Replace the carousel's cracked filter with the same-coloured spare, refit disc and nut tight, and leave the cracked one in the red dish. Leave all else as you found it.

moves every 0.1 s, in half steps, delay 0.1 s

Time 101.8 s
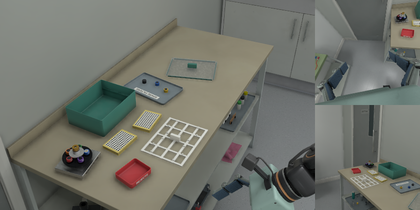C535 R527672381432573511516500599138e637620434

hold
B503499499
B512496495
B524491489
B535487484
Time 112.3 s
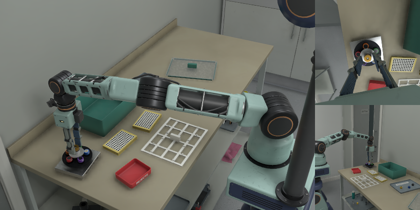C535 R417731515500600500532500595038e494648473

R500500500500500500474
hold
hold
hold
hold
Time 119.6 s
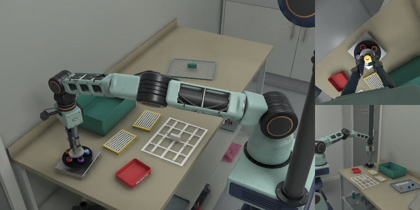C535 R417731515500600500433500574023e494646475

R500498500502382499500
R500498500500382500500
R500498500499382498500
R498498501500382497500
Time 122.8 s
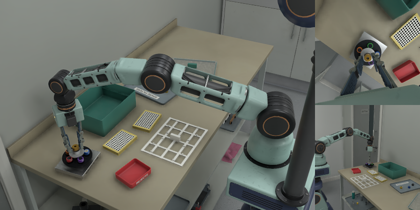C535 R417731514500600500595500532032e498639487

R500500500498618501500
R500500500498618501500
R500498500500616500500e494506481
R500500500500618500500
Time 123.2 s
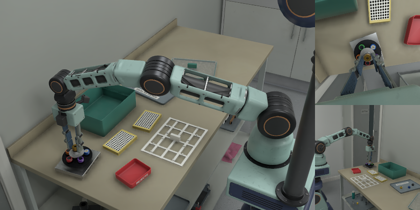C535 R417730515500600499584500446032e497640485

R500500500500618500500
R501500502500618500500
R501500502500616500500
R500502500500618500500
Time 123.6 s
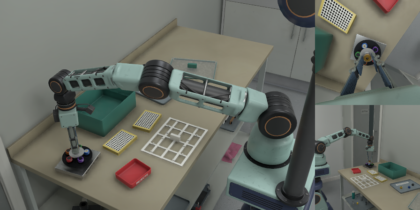C535 R417730515500600500510500401032e496641481

R500502500498618501500
R500500500498620501500e495508485
R500498500500618500500
R499500498500616500500
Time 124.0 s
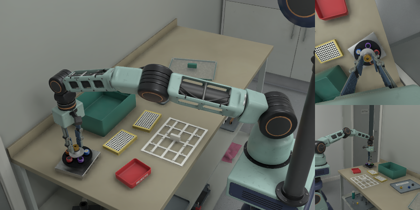C535 R418730515500600500428500430032e495642478

R500500500500618500500
R501500502500618500500
R500500500500618503500
R499500498500618503500
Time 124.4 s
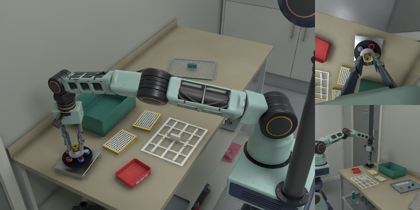C535 R418731515500600500403500524032e495644476

R500500500500618500500e495516488
R498502501500610500488
R500502500500566500500
R500498500500524500500
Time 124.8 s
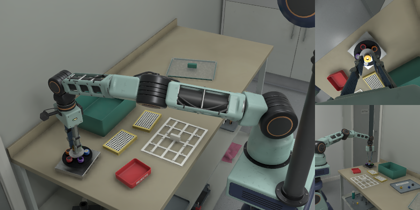C535 R417731515500600500442500581025e494646474

R501498502500504500500
R501498502500490500500
R501498502500448500494
R501498502500406500500
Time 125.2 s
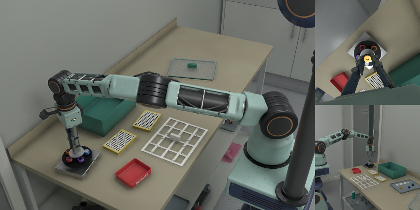C535 R417731514500600500432500574024e494646474

R501498502500386500500
R500498500502382499500
R500498500502382499500
R498498501500380500500e501496507
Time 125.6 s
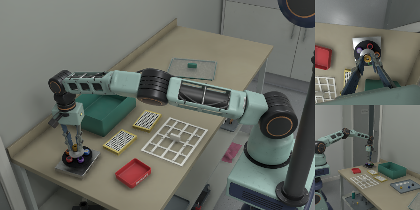C535 R418731514500600500400500507023e495644476

R498498501499380498500
R498498501502382499500
R498498501502382499500
R497498500500382500500
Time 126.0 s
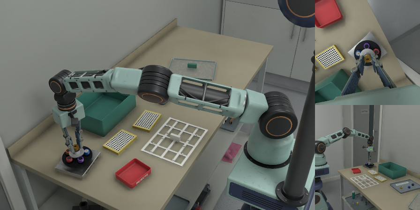C535 R418731515500600500433500426023e495643478

R497498500500380500500
R497498500500382500500
R496498498500384500500e502498509
R496498498500382500500
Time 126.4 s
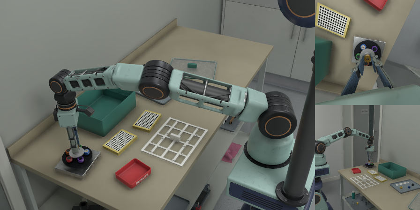C535 R418730515500600500516500401023e496641481

R496498498500382500500
R497498497500382500500
R497498497501380502500
R497498497500382500500
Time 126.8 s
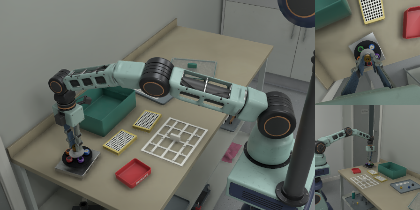C535 R418730515500600500587500451023e497640484

R497498497500382500500
R499498496498382501500e502492506
R499498496497382500500
R499498496500388500500
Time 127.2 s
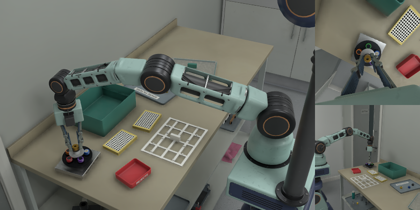C535 R417730515500600500593500538023e498639486

R499498496500432500500
R500498497500478500500
hold
hold
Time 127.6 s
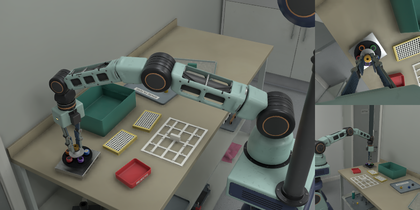C535 R417730515499600500569500572023e498639488

R500500497499500498510
R500500497499500498508
R500500497
hold
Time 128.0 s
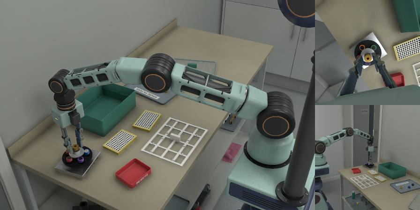C535 R417730515500600500569500573032e498639488

R500500500500508500500
R501500502500550500500
R501500502500596500500
R500500500500614500500
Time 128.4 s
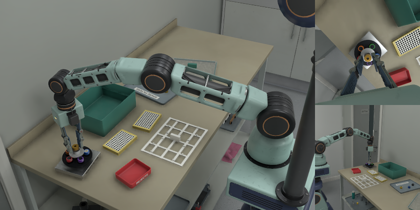C535 R417730515500600500585500552032e498639487

R499500498500616500500
R500500500500618500500
R500500500500618503500
R500500500500618503500
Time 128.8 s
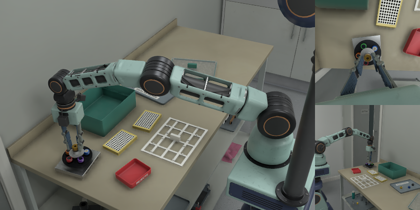C535 R417730515500600500594500466032e497640485

R500498500500618500500e494508481
R501500502499620498500
R499502498498618501500
R500502500500616500500
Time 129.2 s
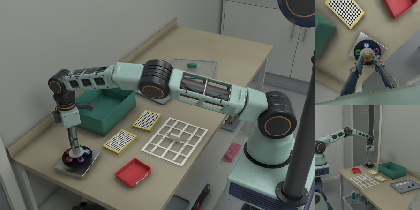C535 R417730515500600500531500405032e496641481

R502500499500616500500
R500500500500618500500
R500498500498618501500e495510485
R500500500498618501500
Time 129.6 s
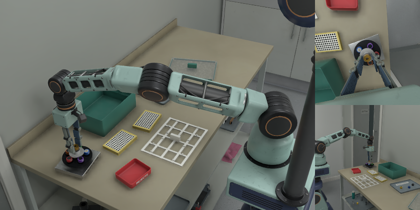C535 R417730515500600500446500416032e496642479

R500500500500618500500
R501500502500618500500
R500500500498618501500
R500500500500620503500
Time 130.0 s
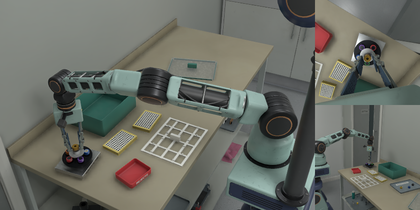C535 R418730515500600500400500490032e495644477

R500500500500616500500
R500500500500616500500
R498502501500610500488e496514490
R500500500500570500500
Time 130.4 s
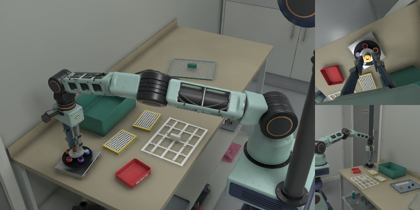C535 R417730515500600500430500571032e494645475

hold
hold
R500500500500500500500
R500500500500500500493
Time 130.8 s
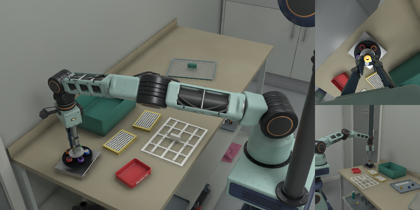C535 R417730515500600500446500584024e494647474

R500500500500492500504
R500500500500450500500
R500500500500406500500
R500500500500386500500
